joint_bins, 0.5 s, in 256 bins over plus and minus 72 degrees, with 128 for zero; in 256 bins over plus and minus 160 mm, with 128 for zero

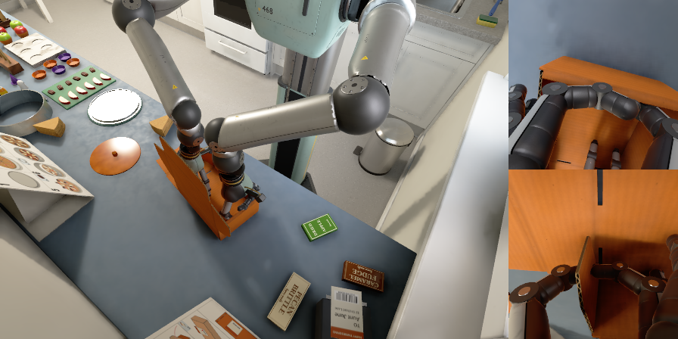R joints 83 10 -118 84 -67 -14 85, 524 -86 886, 14 -15 -98, 18 98 -13, 0, tips 0 -11 129, 23 85 141, 0 5 130, -23 77 145. L joints 86 19 -115 88 -72 -4 -23, 510 134 921, -3 13 -99, 100 -3 -3, 117, tips 0 51 144, 23 21 95, 0 -84 142, -23 -74 147. Torso joints 873. Base. Camera 817 382 1672, -48 -32 -81, -59 81 3

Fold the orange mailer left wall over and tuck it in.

128 128 128 127 128 129 127 0 128 128 128 128 128 128 128 128 128 128 128 128 125 127 127 124 130 127 126 233 128 128 128 128 129 129 128 128 128 128 128 128 128 128 128 128
